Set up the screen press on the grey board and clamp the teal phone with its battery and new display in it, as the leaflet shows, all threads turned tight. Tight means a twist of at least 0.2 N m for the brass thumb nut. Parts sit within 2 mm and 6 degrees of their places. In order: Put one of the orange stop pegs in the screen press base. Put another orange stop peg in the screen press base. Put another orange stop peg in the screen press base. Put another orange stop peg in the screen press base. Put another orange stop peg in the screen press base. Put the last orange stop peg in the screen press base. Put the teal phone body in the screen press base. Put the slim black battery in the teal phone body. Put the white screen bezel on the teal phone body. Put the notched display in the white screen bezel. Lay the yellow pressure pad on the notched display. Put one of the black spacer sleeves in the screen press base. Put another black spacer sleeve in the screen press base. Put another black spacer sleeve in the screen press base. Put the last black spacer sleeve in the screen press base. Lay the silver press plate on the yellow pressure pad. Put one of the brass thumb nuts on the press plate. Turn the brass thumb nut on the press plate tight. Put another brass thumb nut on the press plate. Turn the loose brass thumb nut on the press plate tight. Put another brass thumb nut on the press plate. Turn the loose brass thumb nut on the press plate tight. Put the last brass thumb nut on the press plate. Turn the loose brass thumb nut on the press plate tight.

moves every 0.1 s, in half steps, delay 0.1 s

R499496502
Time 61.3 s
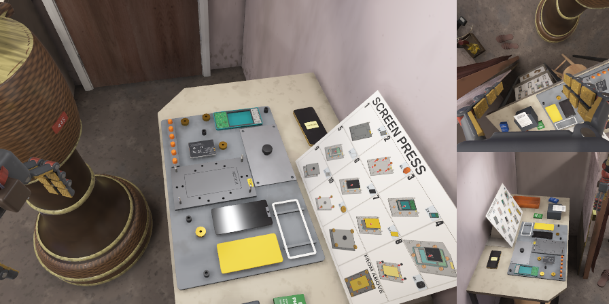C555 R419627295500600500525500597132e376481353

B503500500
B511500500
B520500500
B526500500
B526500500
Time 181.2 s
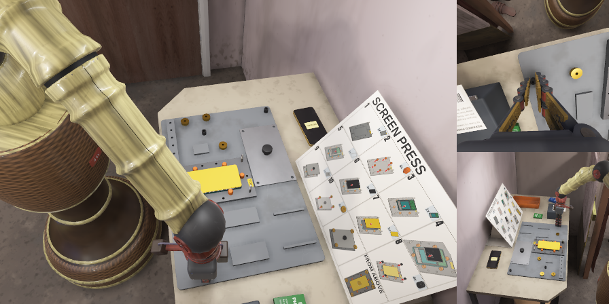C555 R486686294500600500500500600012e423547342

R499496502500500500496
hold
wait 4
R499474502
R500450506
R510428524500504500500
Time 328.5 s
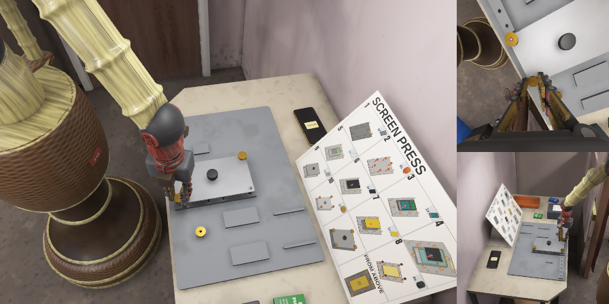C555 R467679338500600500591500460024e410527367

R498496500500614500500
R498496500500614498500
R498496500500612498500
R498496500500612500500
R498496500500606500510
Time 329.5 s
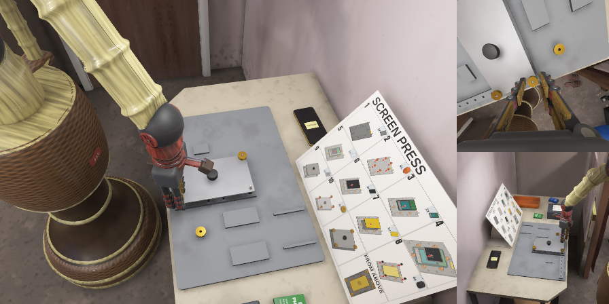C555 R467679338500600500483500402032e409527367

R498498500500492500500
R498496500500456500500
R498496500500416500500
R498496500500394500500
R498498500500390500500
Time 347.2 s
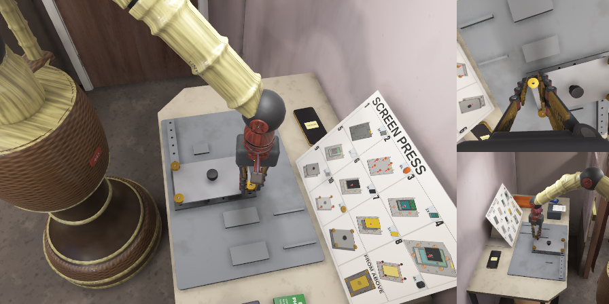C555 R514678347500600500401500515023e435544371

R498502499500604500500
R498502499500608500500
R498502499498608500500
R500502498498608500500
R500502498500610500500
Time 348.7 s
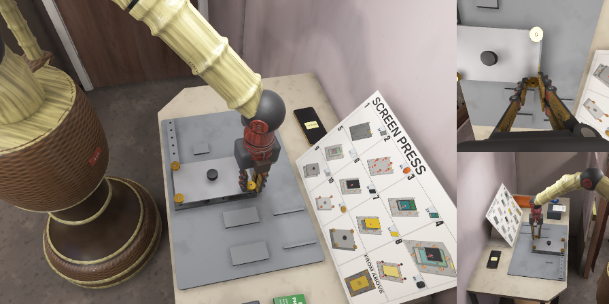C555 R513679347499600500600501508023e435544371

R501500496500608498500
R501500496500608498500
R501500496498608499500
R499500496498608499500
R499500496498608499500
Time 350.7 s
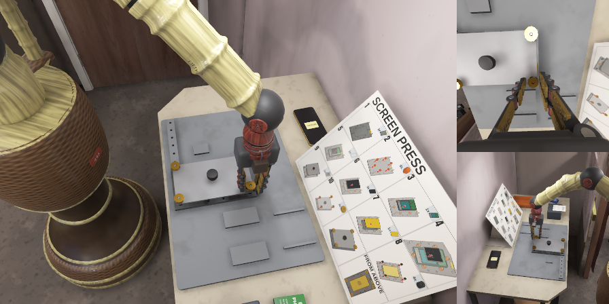C555 R513679347500600500593501538032e434544371

R498496499502386500500
R498496499502388500500
R498498499500388500500
R498498500500388500500
R498496500500388500500
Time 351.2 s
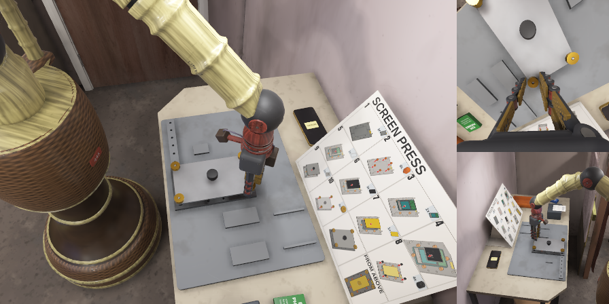C555 R513679347500600500515500599032e434544371

R498496499500388500500
R498496499500388500500
R498496499500388500500
R498496500500386500500
R498496500500386500500
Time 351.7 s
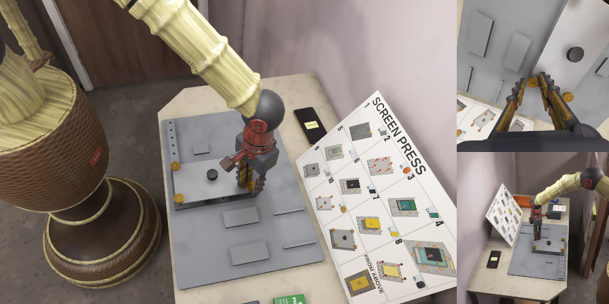C555 R513678347500600500423500564032e434543371

R498498499500388500500
R498498499500388500500
R498498499500388500500
R498496500502388500500
R498496500502388500489
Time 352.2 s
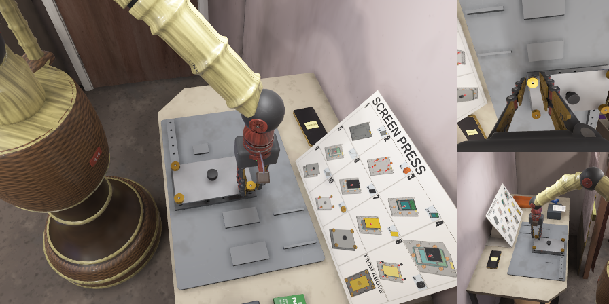C555 R514679347500600500406500467032e434544371

R498496499500386500500
R498496499500394500500
R498496500500434500500
R498496500500476500500
R496496499500496500500
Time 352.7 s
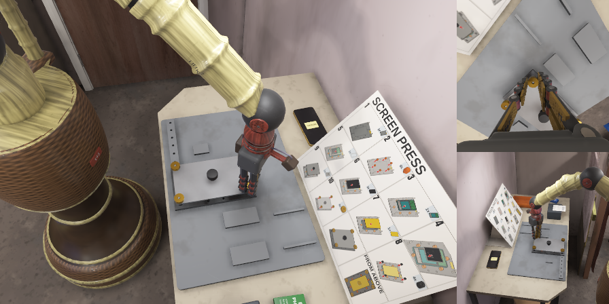C555 R514679347500600500450499414024e435544371

hold
R498496499500500500496
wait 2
R498496499500546500500
R498496499500592500500
R496496499500612498500
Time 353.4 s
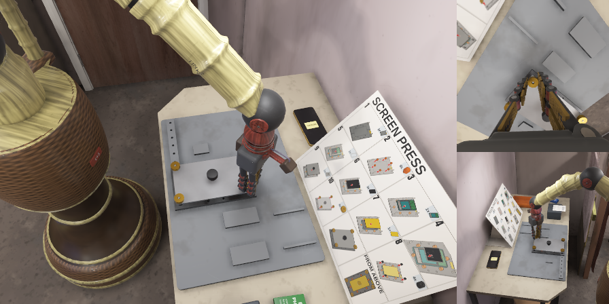C555 R514679347500600500425500434023e435544371

R496496499500612498500
R496496499500612500500
R496496499500612502500
R496496499500612500500
R496496499500612500500
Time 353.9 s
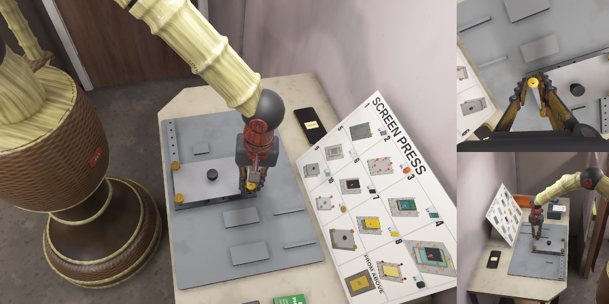C555 R514679347500600500404500529023e434543371

R496496499500612500500
R496496499500614500500
R496496499500614500500
R496496501500612500500
R496496501500612500500
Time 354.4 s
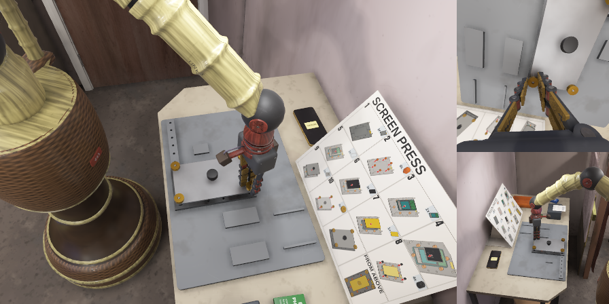C555 R514679347500600500476500597023e434543371

R498496500500612500500
R498496500500612500500
R498496500500612500500
R498496500500614498500
R498496500500614498500
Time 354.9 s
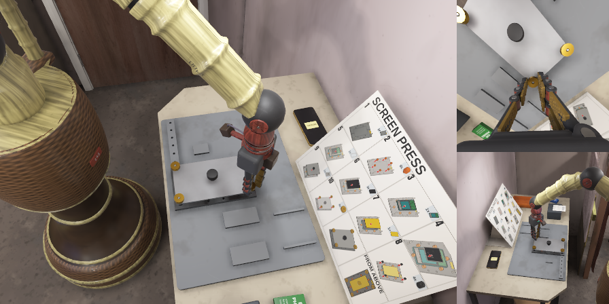C555 R513679347500600500570500571023e434544371

R498496500500612500500
R498496500500612500500
R498496500500612500500
R498496499500612498500
R498496499500614498500
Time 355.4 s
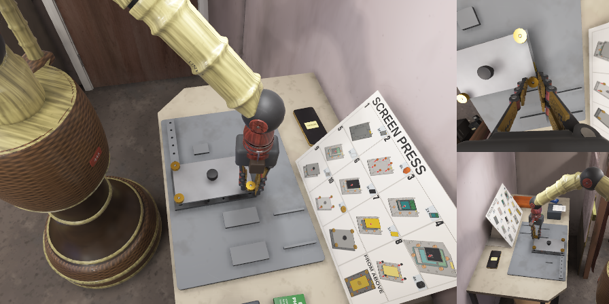C555 R513679347500600500597500477023e434544371

R498496499500614500500
R498496499500612500500
R498496499500612500500
R498496499500612500500
R498496499498606500510
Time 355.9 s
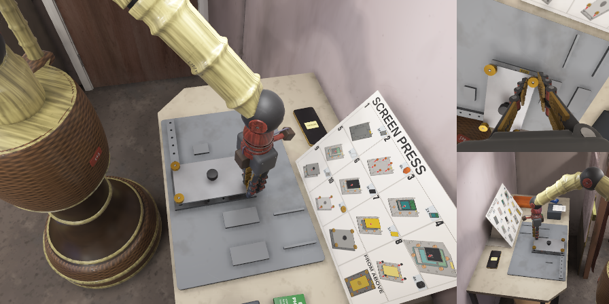C555 R514679347500600500530500405023e434544371

R498496499498568500508
Re515496494
hold
R498496499500500500500
hold
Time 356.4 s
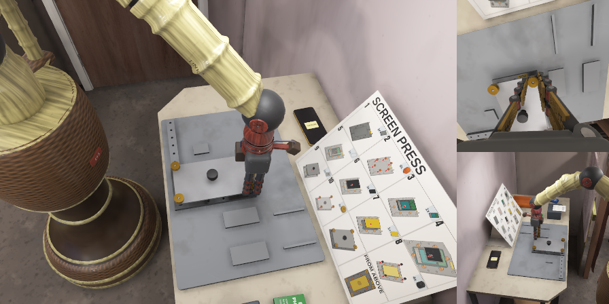C555 R514679347500600500500500400023e435543371

hold
hold
hold
hold
R498496499500492500500
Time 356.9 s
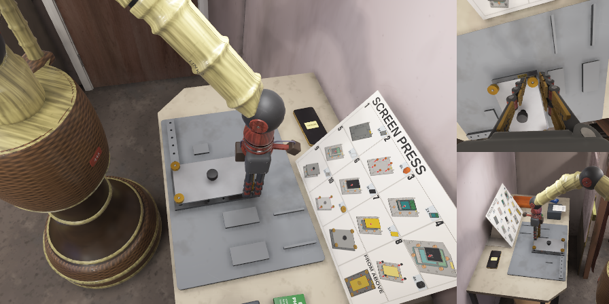C555 R514679347500600500500500400032e435543371

R498496499500454500500
R498496500500414500500
R498496500502392500500
R498496500502388500500
R498498499500386500500
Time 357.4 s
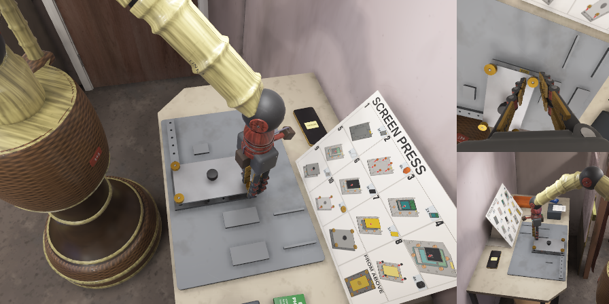C555 R514678347500600500567500426032e435543371

R496498499500386500500
R496496499500388500500
R498496499500388500500
R498496499500388500500
R498496500502388500500
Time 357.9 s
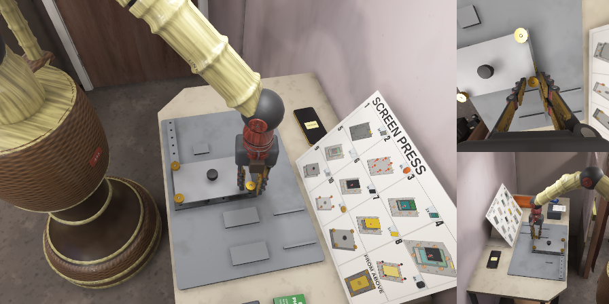C555 R513679347500600499598500519032e435543371

R498496500502388500500
R498496499500386500500
R498496499500386500500
R498496499500388500500
R498498499500388500500
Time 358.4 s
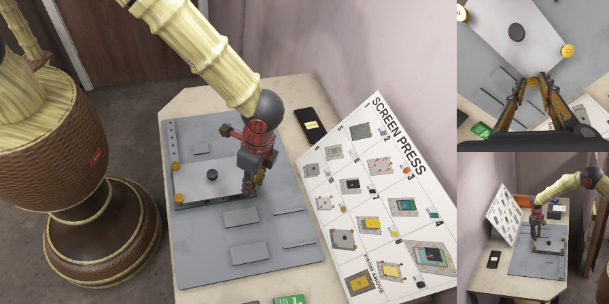C555 R513678347500600500534500594032e435543371

R498498499500388500500
R498496500500388500500
R498496500500388500500
R498496500500388500500
R498498499500386500500
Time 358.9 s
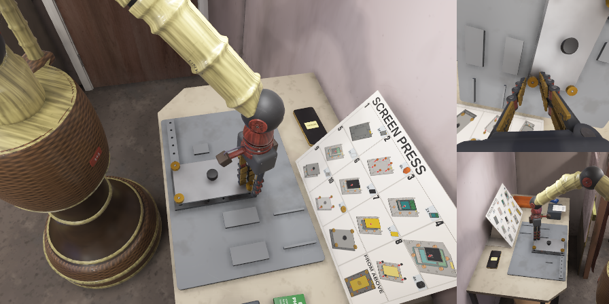C555 R513679347500600500437500578032e435543371

R498496499500386500500
R498496499500388500500
R498496500500388500500
R498498500500388500500
R498498500500388500500
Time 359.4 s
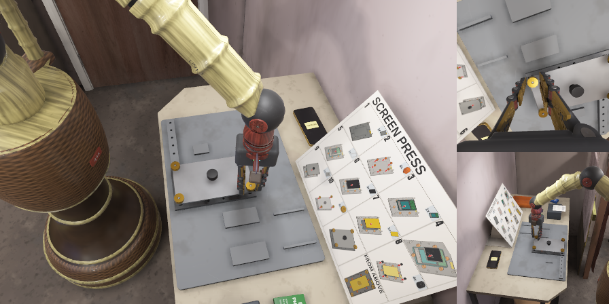C555 R513679347500600500401500486032e435543371

R498496499502388500489
R498496499502386500500
R498496499500394500500
R498496499500434500500
R498496500500476500500
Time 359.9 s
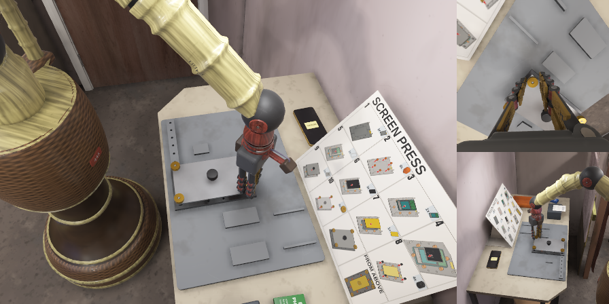C555 R514679347500600500449500414027e435543371

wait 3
R498496499500500500496
hold
hold
R498496499500546500500
R498496499500590498500
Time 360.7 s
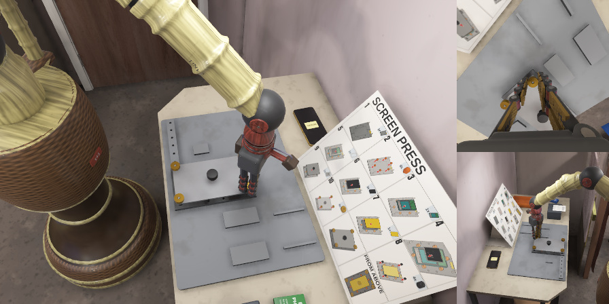C555 R514679347499600500440500420024e435543371

R498496499500610498500
R498496499500612500500
R498496499500614500500
R498496499500614500500
R498496499500612500500
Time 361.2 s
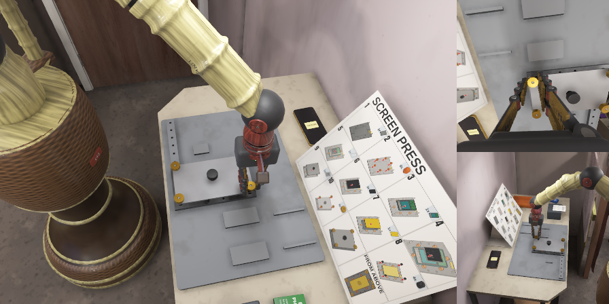C555 R514679347500600500400500509024e435543371

R498496499500612500500
R498496499500612500500
R498496499500612500500
R498496499500612500500
R498496499500614500500
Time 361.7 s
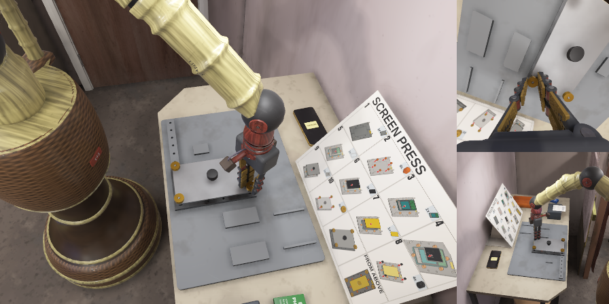C555 R514679347500600500456500590024e435543371

R498496499500614500500
R498496499500612500500
R498496499500612500500
R498496499498612500500
R498496499498612500500
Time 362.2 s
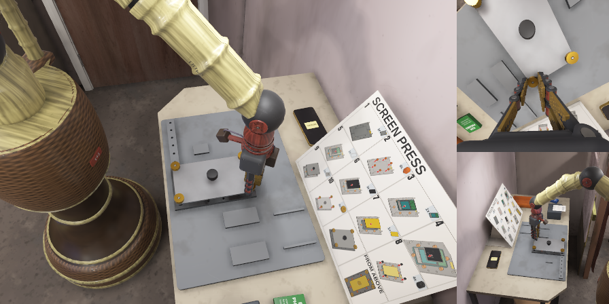C555 R514679347500600500554500584024e435543371

R498496499500612498500
R498496499500614498500
R498496499500614500500
R498496499500612500500
R498496499500612500500
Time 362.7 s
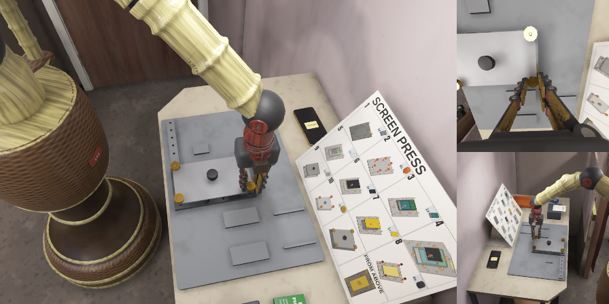C555 R514679347500600500600500497023e435543371

R498494499498612500500
R498494500498614500500
R498494500500614498500
R498494499500612498500
R498494499500612500500
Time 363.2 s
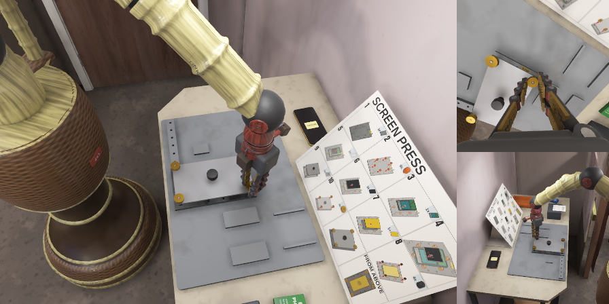C555 R514679347500600500549500413023e435543371

R498494499500606500510
R498494499500568500508
hold
hold
R496498501
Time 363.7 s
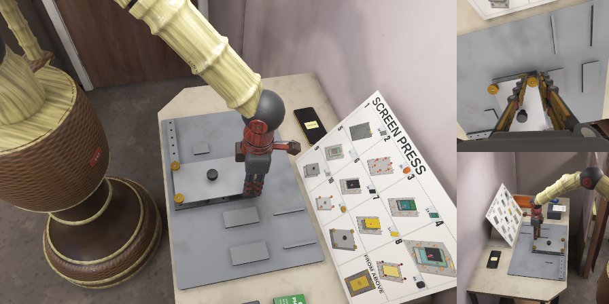C555 R514678347500600500501500400032e435543371

hold
R498498500500492500500
R498496499500454500500
R498496499500414500500
R498498500500392500500
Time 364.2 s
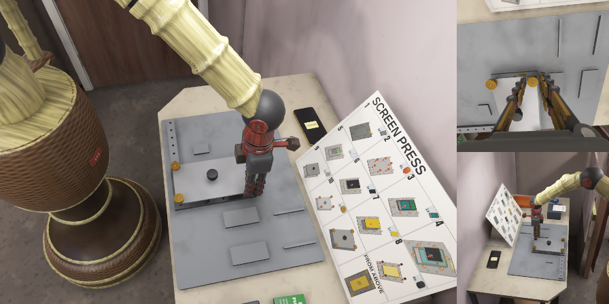C555 R514678347500600500532500405032e435543371

R498498500500388500500
R498496499500388500500
R498496499500388500500
R496496499502386500500
R496498501502386500500
